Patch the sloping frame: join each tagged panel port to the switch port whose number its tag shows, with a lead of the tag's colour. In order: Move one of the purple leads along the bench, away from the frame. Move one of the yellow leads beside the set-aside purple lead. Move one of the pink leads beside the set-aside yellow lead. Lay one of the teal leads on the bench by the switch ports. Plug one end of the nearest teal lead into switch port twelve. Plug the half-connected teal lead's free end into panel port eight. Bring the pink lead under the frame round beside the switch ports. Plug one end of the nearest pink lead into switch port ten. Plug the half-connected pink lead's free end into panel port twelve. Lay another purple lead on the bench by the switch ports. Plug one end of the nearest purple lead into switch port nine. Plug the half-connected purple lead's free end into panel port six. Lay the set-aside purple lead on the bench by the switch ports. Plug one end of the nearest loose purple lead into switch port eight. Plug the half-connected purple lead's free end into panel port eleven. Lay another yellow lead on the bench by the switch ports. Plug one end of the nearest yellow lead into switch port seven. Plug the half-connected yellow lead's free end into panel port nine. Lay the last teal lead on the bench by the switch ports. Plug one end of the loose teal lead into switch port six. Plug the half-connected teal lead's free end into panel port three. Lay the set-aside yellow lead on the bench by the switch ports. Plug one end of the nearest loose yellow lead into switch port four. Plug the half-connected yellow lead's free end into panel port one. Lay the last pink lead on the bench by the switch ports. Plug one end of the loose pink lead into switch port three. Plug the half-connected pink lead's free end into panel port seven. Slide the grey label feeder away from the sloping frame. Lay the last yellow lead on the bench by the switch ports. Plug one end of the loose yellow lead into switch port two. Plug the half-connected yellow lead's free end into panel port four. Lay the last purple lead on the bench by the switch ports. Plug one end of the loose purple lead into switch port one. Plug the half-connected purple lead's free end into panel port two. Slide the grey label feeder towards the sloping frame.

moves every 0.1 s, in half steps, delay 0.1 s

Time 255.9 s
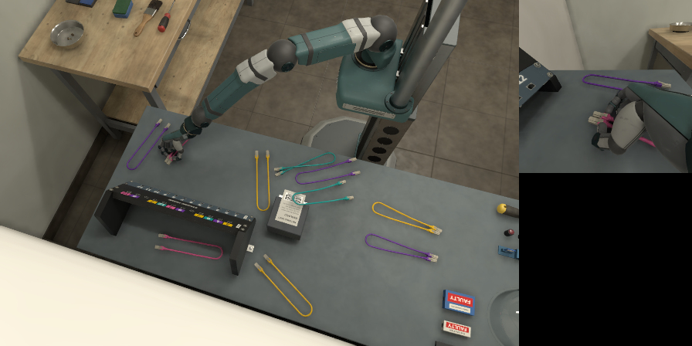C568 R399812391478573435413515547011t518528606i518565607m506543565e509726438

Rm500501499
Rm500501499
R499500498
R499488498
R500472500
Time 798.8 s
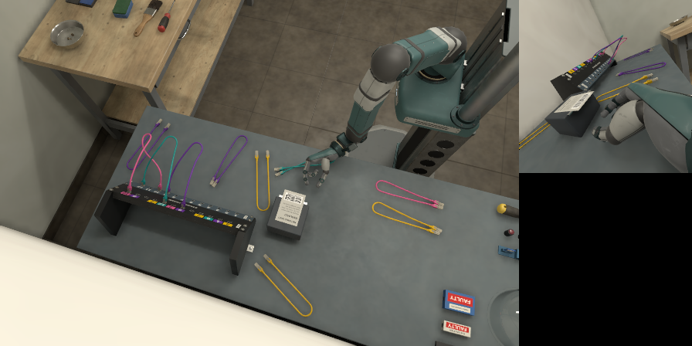C568 R534800359477535409403501525012t515527624i516566625m506543575e579696403

hold
B503500500
B510500500
B521500500
B533500499
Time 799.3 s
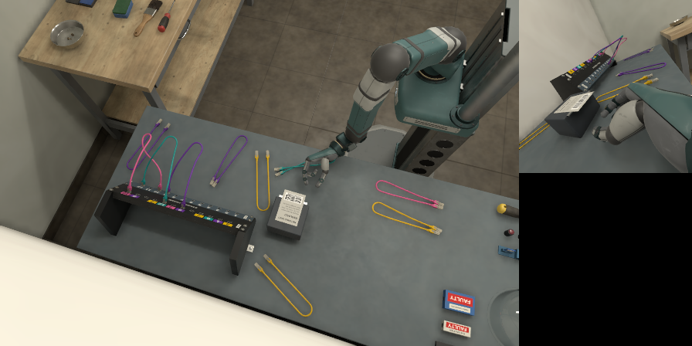C568 R534800359477535409403501525012t515527624i516566625m506543575e577696404

B544500499
B552500498
B559500498
B564500498
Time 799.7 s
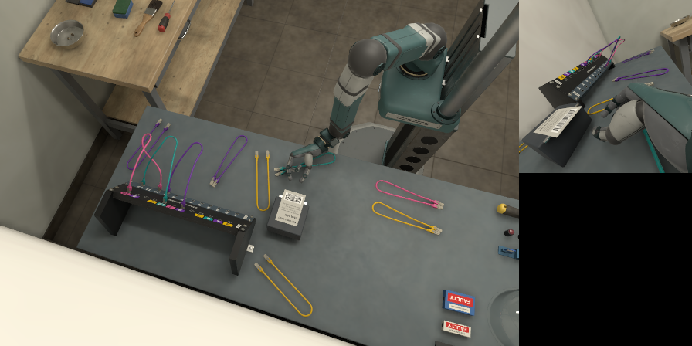C568 R517800365476536410403501526012t515527624i516566625m506543575e561696409

B568500498
B570500498
B570500498
B566500498
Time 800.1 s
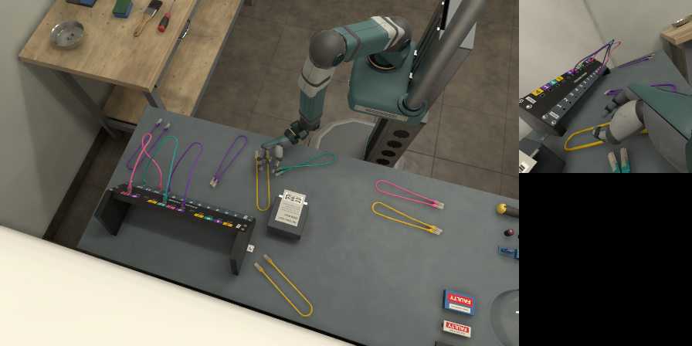C568 R490800374476536410403501526012t515527624i516566625m506543575e534696418

B562500498
B556500499
B549500499
B539500499
